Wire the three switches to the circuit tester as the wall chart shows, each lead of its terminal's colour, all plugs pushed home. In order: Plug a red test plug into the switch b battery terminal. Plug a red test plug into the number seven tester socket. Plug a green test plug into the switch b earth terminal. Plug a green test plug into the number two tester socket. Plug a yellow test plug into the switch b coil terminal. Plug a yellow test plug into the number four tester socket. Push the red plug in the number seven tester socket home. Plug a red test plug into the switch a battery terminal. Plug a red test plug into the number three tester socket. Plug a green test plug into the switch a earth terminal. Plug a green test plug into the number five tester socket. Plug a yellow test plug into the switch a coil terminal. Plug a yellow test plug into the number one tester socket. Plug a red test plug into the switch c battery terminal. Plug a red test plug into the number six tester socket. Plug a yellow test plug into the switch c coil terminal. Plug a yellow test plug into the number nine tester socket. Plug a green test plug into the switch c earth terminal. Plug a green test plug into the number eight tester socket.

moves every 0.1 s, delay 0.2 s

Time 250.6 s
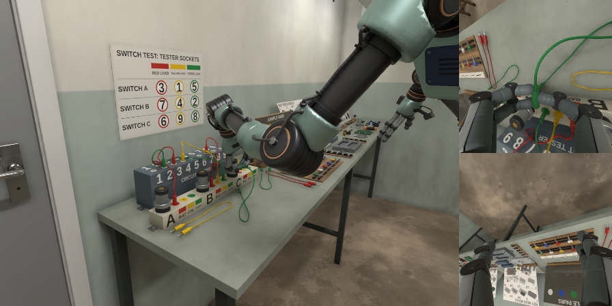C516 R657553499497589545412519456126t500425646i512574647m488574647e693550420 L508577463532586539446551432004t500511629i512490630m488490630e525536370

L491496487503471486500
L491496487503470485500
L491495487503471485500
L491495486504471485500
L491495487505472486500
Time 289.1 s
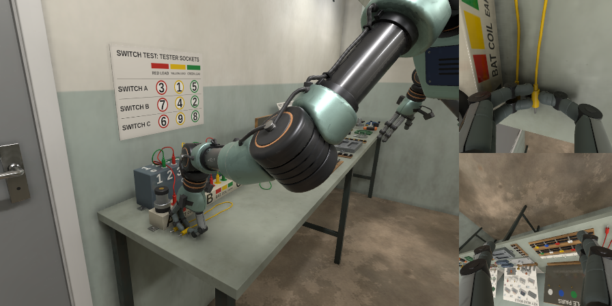C516 R657553499497589545412519456126t500425646i512574647m488574647e693550420 L468608415482597513578522441006t500512630i512489631m488489631e520528342

Lt500497496i500504497m500504497
Lt500496497
Lt500495498
Li500504498
L501497499
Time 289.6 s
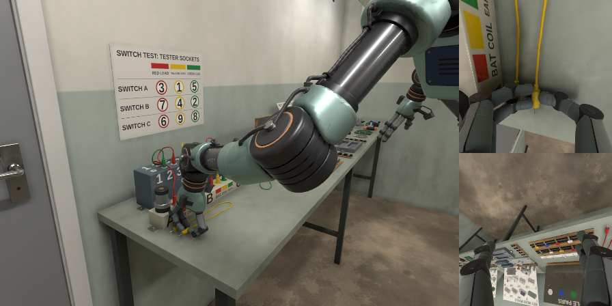C516 R657553499497589545412519456126t500425646i512574647m488574647e693550420 L468608414482597513578522441006t500512629i512489630m488490630e520528342

L501495499
L501493500
L502491500
L502488500
L501485499
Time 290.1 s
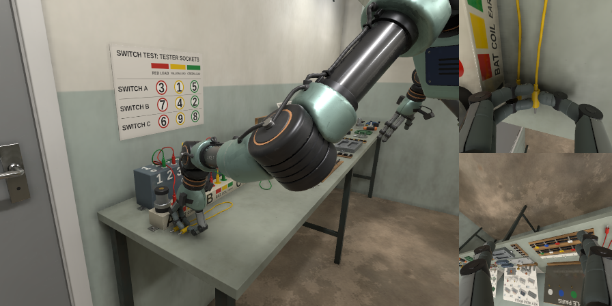C516 R657553499497589545412519456126t500425646i512574647m488574647e693550420 L468605414482597513578522441005t500512629i512489631m488489630e519527341

L500486499
hold
L501497500
hold
hold
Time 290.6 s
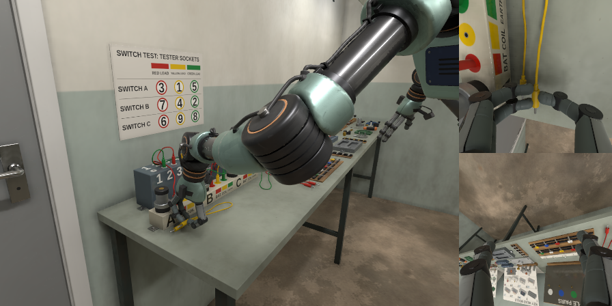C516 R657553499497589545412519456126t500425646i512574647m488574647e693550420 L468601414482597513578522441005t500512629i512489631m488489630e516524339

L503491499504502501500t500492495i500508495m500507497
L506485499508505501500t500487491i500512492m500511494
L507487501514508502500t500486490i500513492m500512493
L507493505520511503500t500485490i500514492m500513493
L507496508524512505500
L506495511528511507500
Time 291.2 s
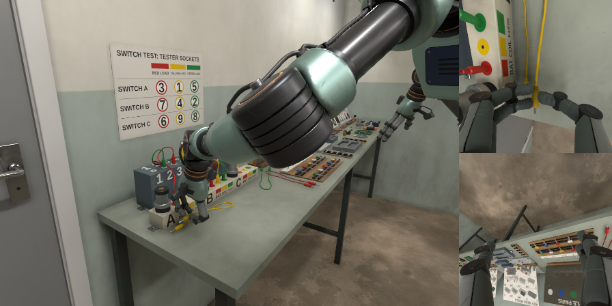C516 R657553499497589545412519456126t500425646i512574647m488574647e693550420 L470597416482593533570536439005t500512629i512489631m488489630e512512330

L505489510530508511500
L506483507530504513500
L509477503530501514500
L510470501531499515500
L511462499530496515500
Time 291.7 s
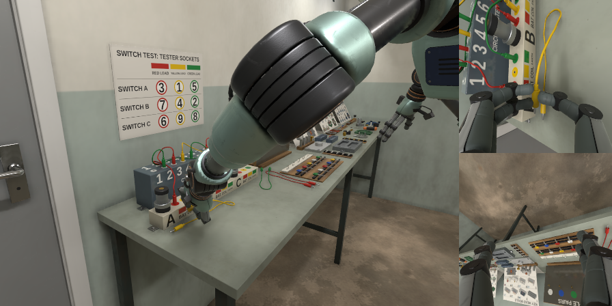C516 R657553499497589545412519456126t500425646i512574647m488574647e693550420 L473588421472553580551579465005t500512629i512490631m488490631e514506320

L513455498529492514500
L514448496528487514500
L514442494525483513500
L516437494523480511500
L516435494521478510500
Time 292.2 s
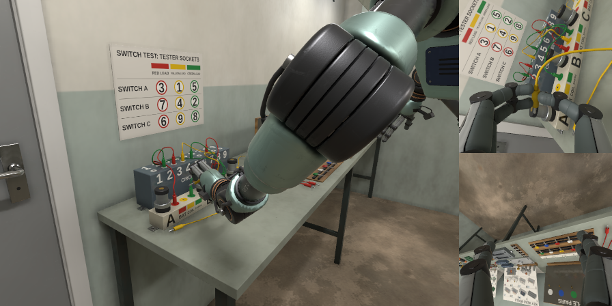C516 R657553499497589545412519456126t500425646i512574647m488574647e693550420 L478564420451506587533594512005t500512629i512490631m488490631e522507312

L516434495518476508500
L515433495516475506500
L514432496515473504500
L511434498515473503500
L509439501513474501500
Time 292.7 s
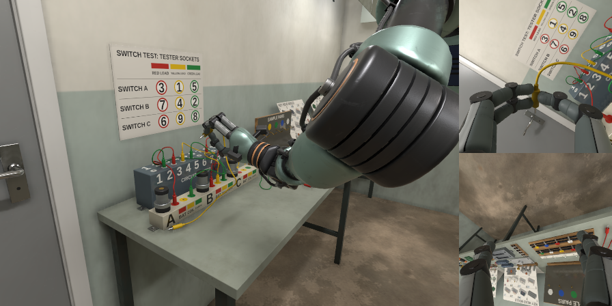C516 R657553499497589545412519456126t500425646i512574647m488574647e693550420 L485526416417474549504585552005t500512629i512490631m488490631e533516310

L507442503512474500500
L505447504510475499500
L504446505509475498500
L505443505509475499500
L507441504507476501500i500514490
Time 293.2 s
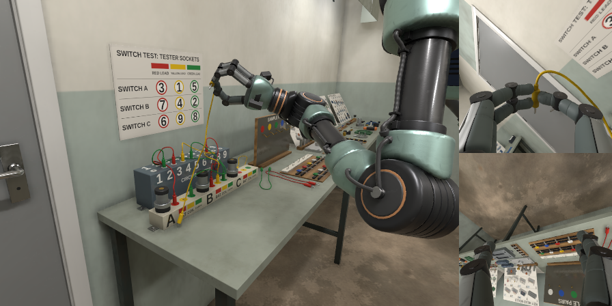C516 R658553499497589545412519456126t500425646i512574647m488574647e692550420 L488495417404471499478573564005t500512629i512490631m488490631e562548344

L508441502504478505500
L507449501501482510500
L506460500498487514500
L504472499496491515500
L502482498496495512500
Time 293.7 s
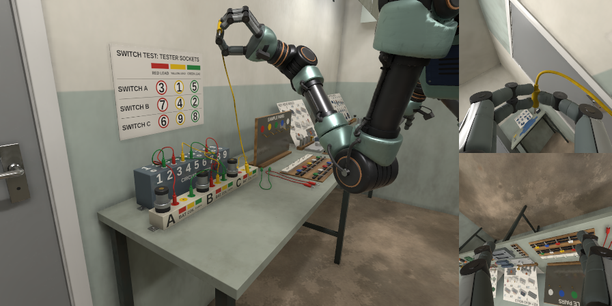C516 R658553499497589545412519456126t500425646i512574647m488574647e693550420 L492469418415458467447565554005t500512629i512490631m488490631e566548384

L501492499498498507500
hold
hold
L501499499
hold
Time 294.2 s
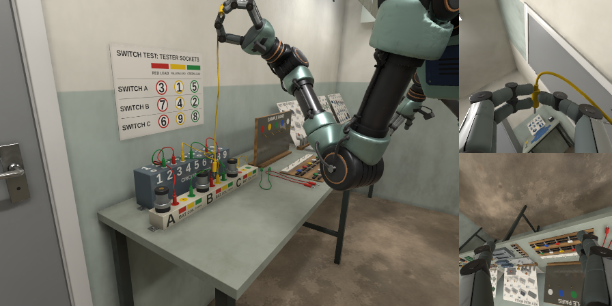C516 R658553499497589545412519456126t500425646i512574647m488574647e693550420 L492466418421450466439561551005t500512629i512490631m488490631e562548383

hold
L500500497
hold
L500499498
hold
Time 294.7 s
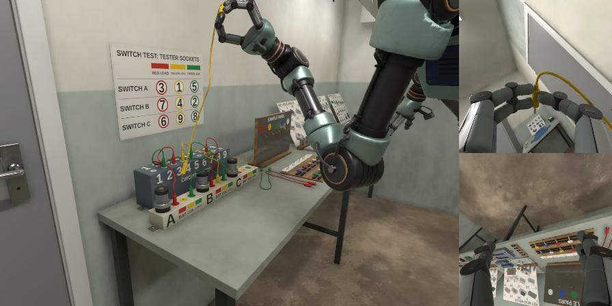C516 R658553499497589545412519456126t500425646i512574647m488574647e693550420 L492466417421450466440561551005t500512629i512490631m488490631e561548382

hold
hold
hold
hold
hold
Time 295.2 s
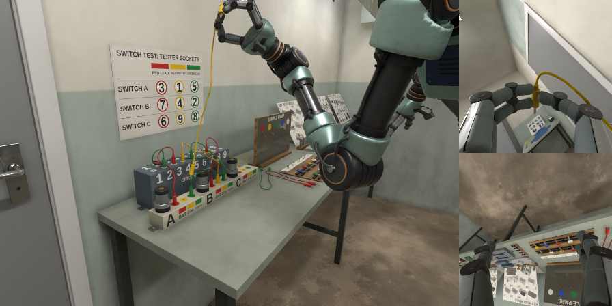C516 R658553499497589545412519456126t500425646i512574647m488574647e693550420 L492466417420450466440561551005t500512629i512490631m488490631e561548382

hold
hold
hold
hold
hold
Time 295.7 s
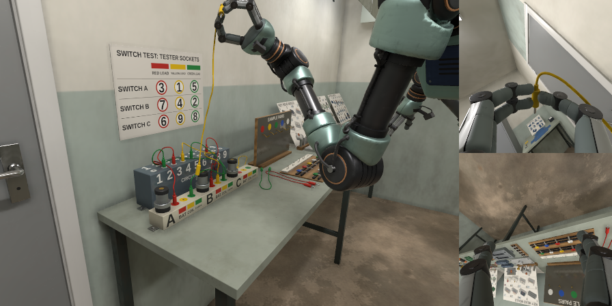C516 R658553499497589545412519456126t500425646i512574647m488574647e693550420 L492466417420450466440561551005t500512629i512490631m488490631e561548382

hold
hold
hold
hold
hold
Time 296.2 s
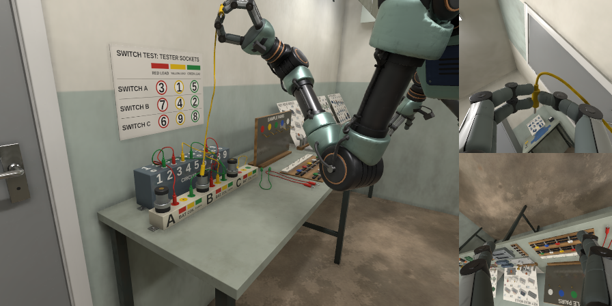C516 R658553499497589545412519456126t500425646i512574647m488574647e693550420 L492466417420450466440561551005t500512629i512490631m488490631e561548382

hold
hold
hold
hold
hold
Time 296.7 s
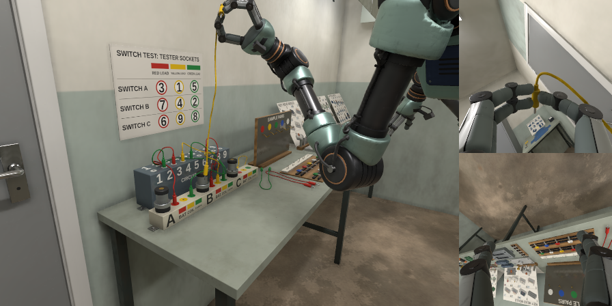C516 R658553499497589545412519456126t500425646i512574647m488574647e693550420 L492466417420450466440561551005t500512629i512490631m488490631e561548382

hold
Lt500486491i500515489
hold
hold
hold
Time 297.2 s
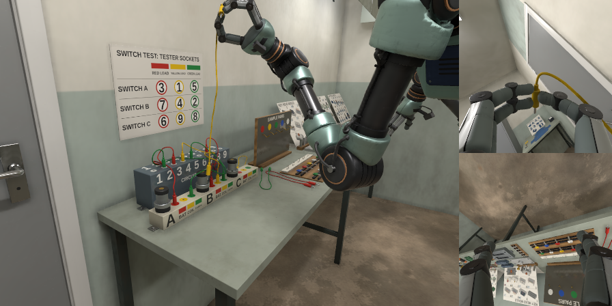C516 R658553499497589545412519456126t500425646i512574647m488574647e693550420 L492466417420450466440561551005t500512630i512490631m488490631e561548382

hold
hold
hold
hold
hold
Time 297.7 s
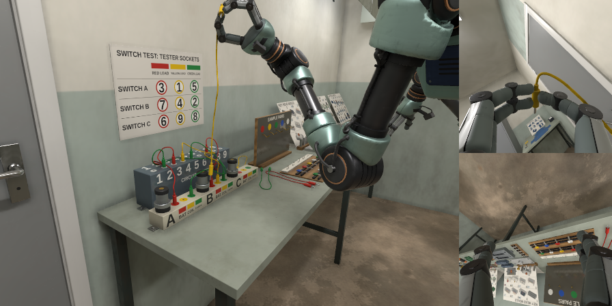C516 R658553499497589545412519456126t500425646i512574647m488574647e693550420 L492466417420450466440561551005t500512630i512490631m488490631e561548382

hold
hold
hold
hold
Lt500484489i500514492m500514492
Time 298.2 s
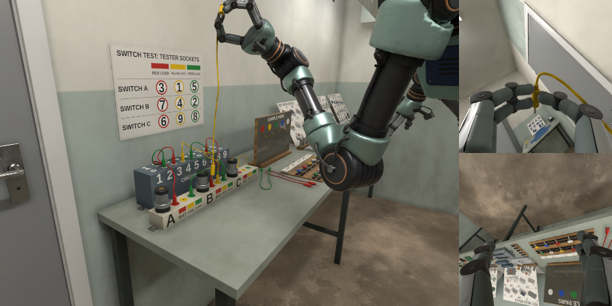C516 R658553499497589545412519456126t500425646i512574647m488574647e693550420 L492466417420450466440561551005t500512630i512490631m488490631e561548382

hold
hold
hold
hold
hold
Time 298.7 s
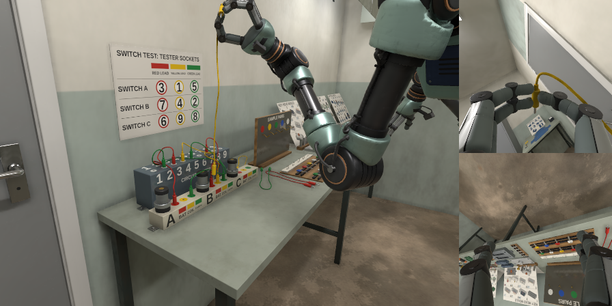C516 R658553499497589545412519456126t500425646i512574647m488574647e693550420 L492466417420450466440561551005t500512630i512490631m488490631e561548382

hold
hold
hold
hold
hold
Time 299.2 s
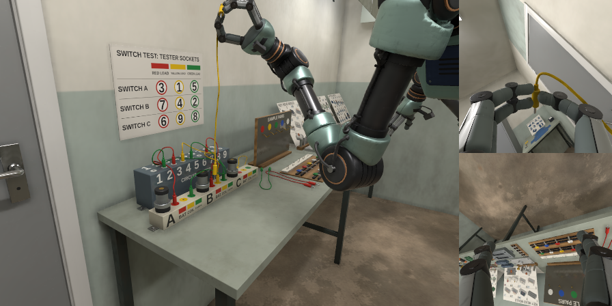C516 R658553499497589545412519456126t500425646i512574647m488574647e693550420 L492466417420450466440561551005t500512630i512490631m488490631e561548382

hold
L500500498
L501502496502499499500
L503504493504499498500
L504506490505500497500
L504508487506500496500
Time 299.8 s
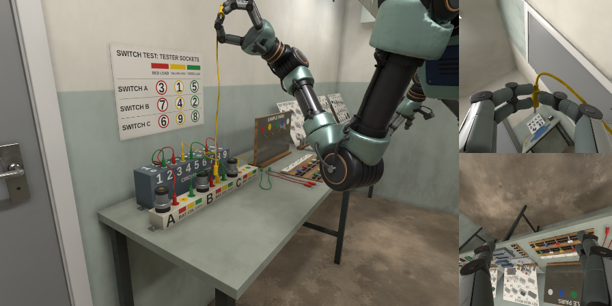C516 R658553499497589545412519456126t500425646i512574647m488574647e693550420 L492467416420452464440561552005t500512630i512490631m488490631e562548383

L504510485507499496500
L505511484508499496500
L505512484508499497500
L505514484507499497500
L505514484507499498500
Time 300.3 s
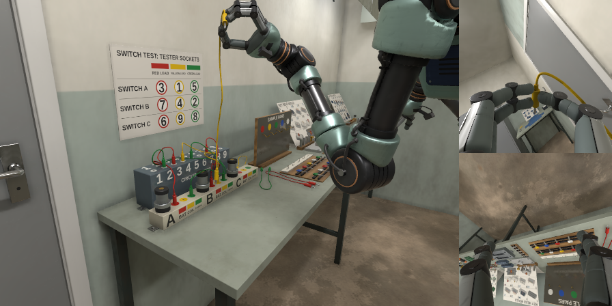C516 R658553499497589545412519456126t500425646i512574647m488574647e693550420 L495474408417464457444557560005t500512630i512490631m488490631e567549381

L505515483507500499500
L505516482507500499500
L505518483507500499500
L505524483508501500500
L505531484509503501500
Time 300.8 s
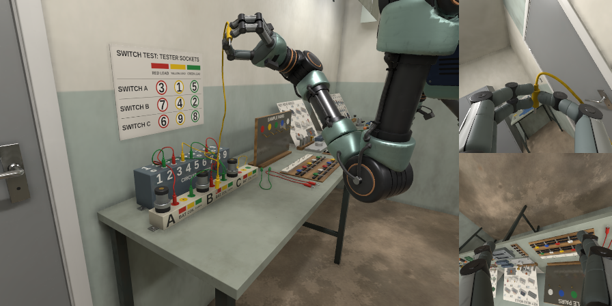C516 R658553499497589545412519456126t500425646i512574647m488574647e693550420 L497484399416471453445551567005t500512630i512490631m488490631e572551372

L503544487511508500500
L500555492512514499500
L494561501512519498500
L488560511512523497500
L482555520512525496500
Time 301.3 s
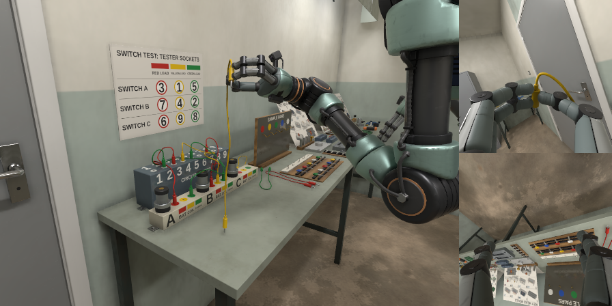C516 R658553499497589545412519456126t500425646i512574647m488574647e693550420 L497508396408479466461538584005t500512630i512490631m488490631e581549349

L479553526511527495500
L478551529510527495500
L480550530509527494500
L483552530509527493500
L485553530508526492500
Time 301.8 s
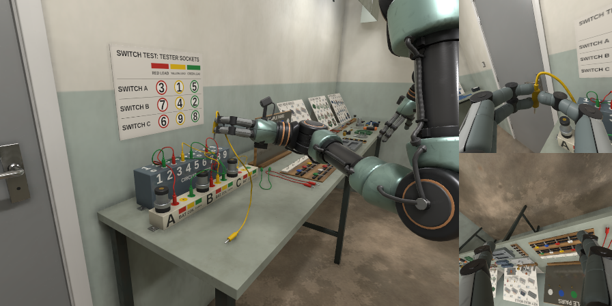C516 R657553499497589545412519456126t500425646i512574647m488574647e693550420 L485539413402491515513520597005t500512630i512490631m488490631e568543330

L484553530507525492500
L482552530506523492500
L478550530505520493500
L476546528503515494500
L473541526502510495500
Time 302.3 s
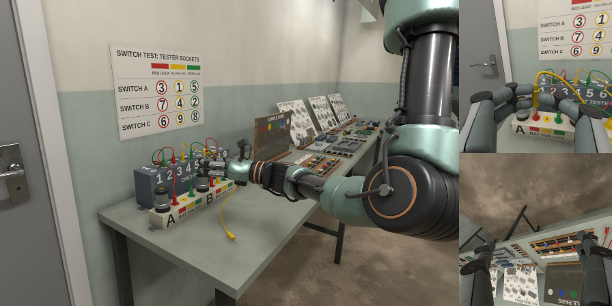C516 R658553499497589545412519456126t500425646i512574647m488574647e693550420 L477565429413498550549506587005t500512630i512490631m488490631e554541329

L473534523501506497500
L476526519
L480521515
L484514511
L489508507
